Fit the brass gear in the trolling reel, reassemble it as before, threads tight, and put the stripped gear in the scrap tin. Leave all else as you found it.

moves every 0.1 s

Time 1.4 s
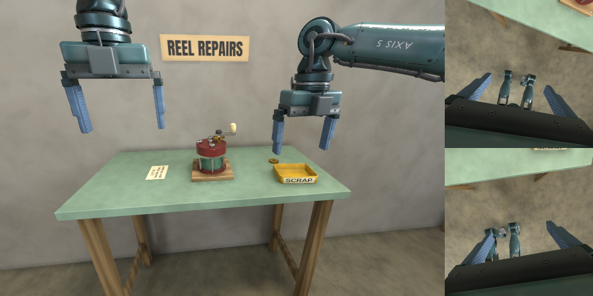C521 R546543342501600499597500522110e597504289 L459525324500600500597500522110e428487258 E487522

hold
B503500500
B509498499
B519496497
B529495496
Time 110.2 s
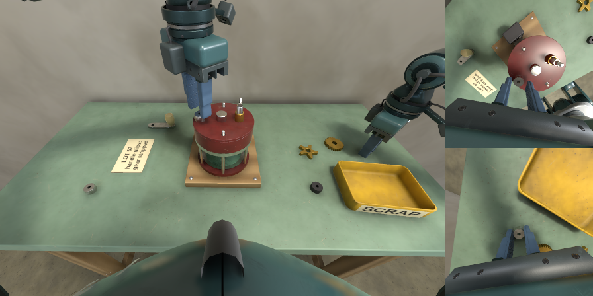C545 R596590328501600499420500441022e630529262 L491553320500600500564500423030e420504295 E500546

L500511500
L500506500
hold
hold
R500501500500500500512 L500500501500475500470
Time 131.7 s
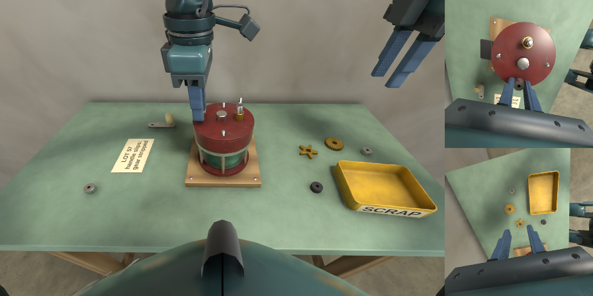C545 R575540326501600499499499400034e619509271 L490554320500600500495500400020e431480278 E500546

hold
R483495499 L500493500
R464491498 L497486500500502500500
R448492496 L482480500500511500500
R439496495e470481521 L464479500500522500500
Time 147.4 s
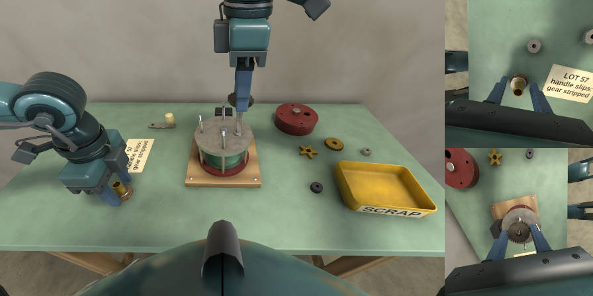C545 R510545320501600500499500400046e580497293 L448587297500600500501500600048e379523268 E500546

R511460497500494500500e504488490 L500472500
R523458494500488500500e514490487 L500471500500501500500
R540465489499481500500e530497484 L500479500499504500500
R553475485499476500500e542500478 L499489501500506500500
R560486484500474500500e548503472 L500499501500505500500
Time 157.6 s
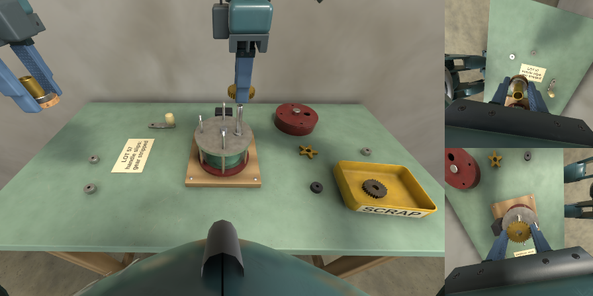C545 R510543320501600499499499400046e579495292 L433540308500600500501500600037e379512262 E500546

hold
hold
R500507501
R500515502
R500515502
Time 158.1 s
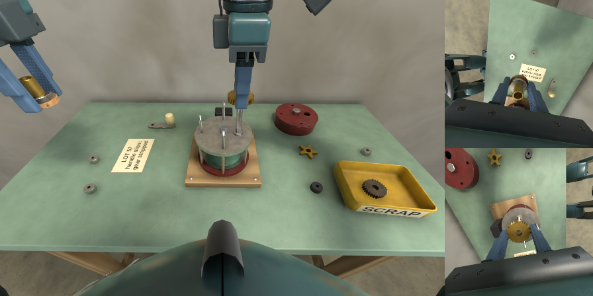C545 R510547320501600499499499400046e579496293 L433540308500600500501500600037e379512262 E500546

R500510500
R500505500
hold
hold
hold
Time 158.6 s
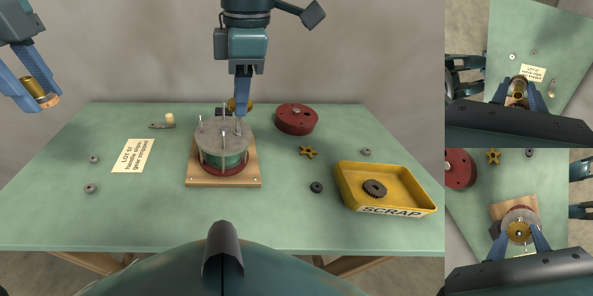C545 R510550320501600499499499400046e580498294 L433540308500600500501500600037e379512262 E500546

R500513500
R500526500
R501531500
R500528500
R500521500
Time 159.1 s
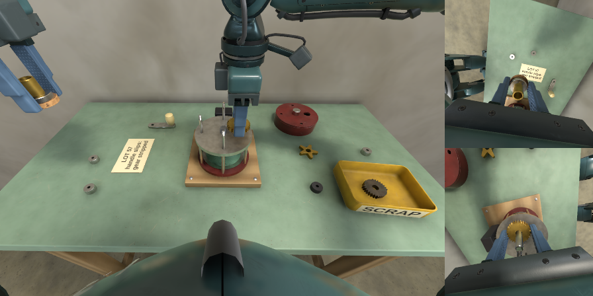C545 R510563320501600499499499400046e581502296 L433540308500600500501500600037e379512262 E500546

R500512500
R500504500
hold
hold
R500501500500499500512
hold
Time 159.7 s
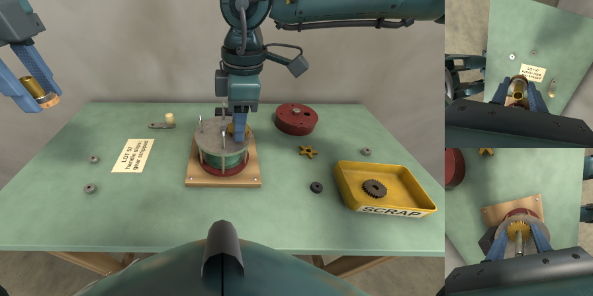C545 R510565320501600499499499400053e581504297 L433540308500600500501500600037e379512262 E500546

hold
hold
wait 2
R500493500e499494497
R500481500
R500471500
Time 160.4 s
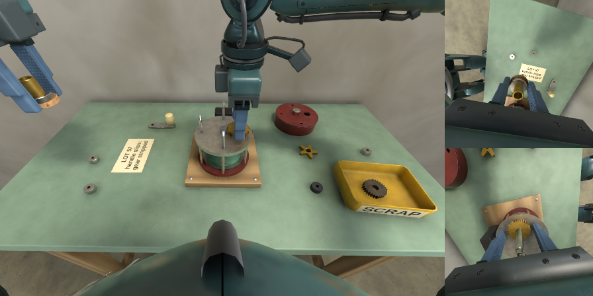C545 R510563320501600499499499400058e581502296 L433540308500600500501500600037e379512262 E500546

R500464500
R500461500
R500462500
R506467505 L506496501
R516474514 L517489502
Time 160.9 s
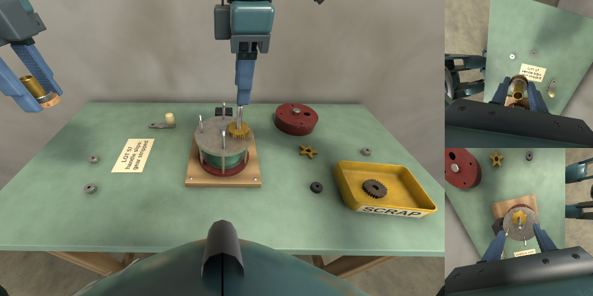C545 R510543320501600499500499400058e579495292 L433539308500600500501500600037e380511263 E500546

R529483524e510499495 L530485505e518479514
R539492533e515504497 L541488507
R544500538 L548492508
R545508539 L550495508
R544514538 L550496508
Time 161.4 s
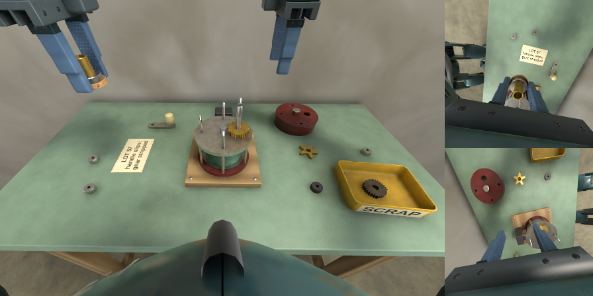C545 R531538339500600499499499400058e587499292 L456533312500600499501501600037e394499274 E500546

R542519536 L550498508
R539527534 L550499508e538485519
R536534531 L549501508e540486517
R531541526 L549502508e541490516
R524548521 L549503508
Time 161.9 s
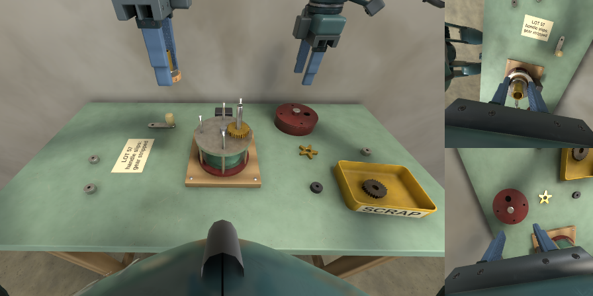C545 R550552355500600499499499400058e593510295 L481533316500600499501501600037e416492286 E500546

R516549514 L549505507
R509544508 L549507507
R503532503e504510501 L544510507
R501519501 L534514506
R500508500 L520516503
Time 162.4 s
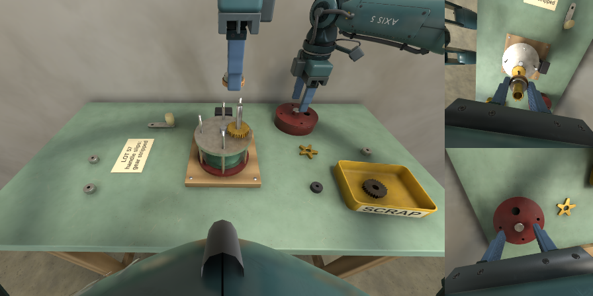C545 R556574361501600499500499400058e595518297 L506537320500600499501501600037e439493293 E500546

L508515501
L501511500
hold
hold
hold
hold
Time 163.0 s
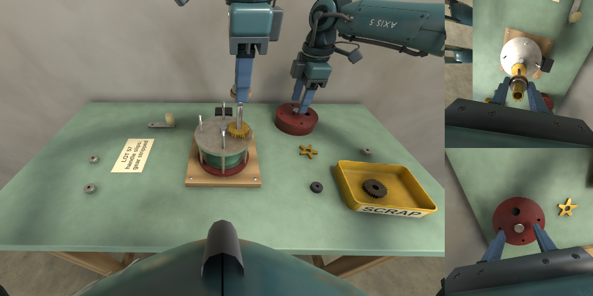C545 R557576361501600499500499400058e596519297 L510543320500600500501500600037e440495294 E500546

hold
L500508500
L500516500
L500516501
L500510500
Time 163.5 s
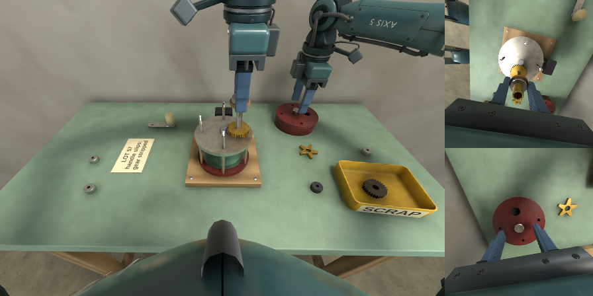C545 R557575361501600499500499400058e596519297 L510549320500600499501501600037e439496295 E500546

L500505500e500498499
Le500497498
hold
hold
hold
R500508499500500500476 L500511500
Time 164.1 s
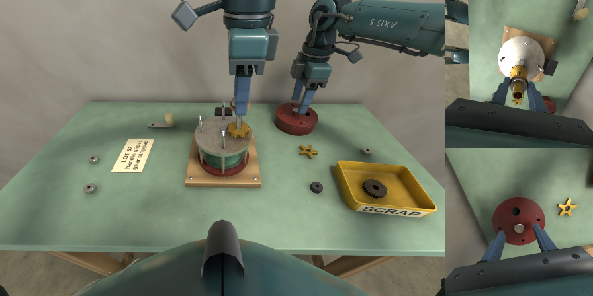C545 R557576361501600499500499400058e596519297 L510549320500600499501501600037e439496295 E500546

R500515499 L500522500
R500515500 L500526500
R500510500 L500523500
R500505500 L499518500
R500502500 L500511501
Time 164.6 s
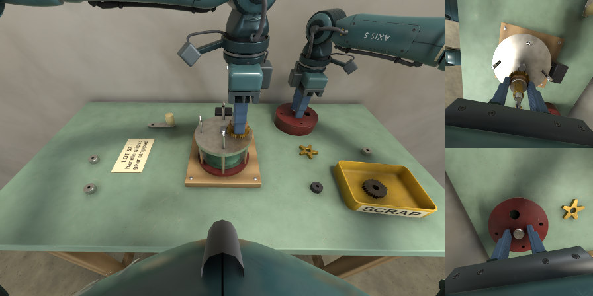C545 R557582360500600499499499400034e596521297 L510561320500600500501500600037e438501298 E500546

L500505500
hold
L499502500
hold
L500500500
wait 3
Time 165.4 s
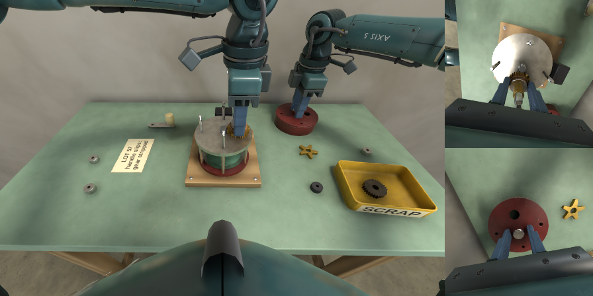C545 R557582360501600499500499400034e596521297 L510562320500600500501500600037e438501298 E500546

R500500500500500500466 L500500500500500500511
L500501500
hold
L500501500
hold
hold
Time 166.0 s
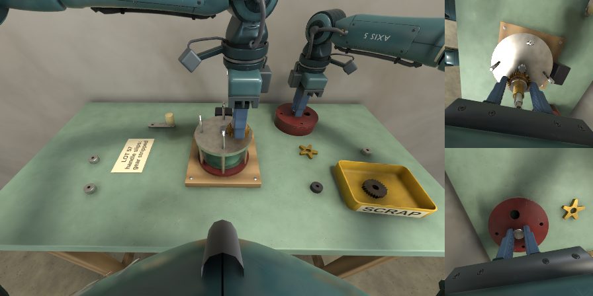C545 R557582360500600499500499400021e596521297 L510563320500600500501500600048e438501298 E500546

L500499500
L500485500
L500467500
L500455500
L499450500500499500500
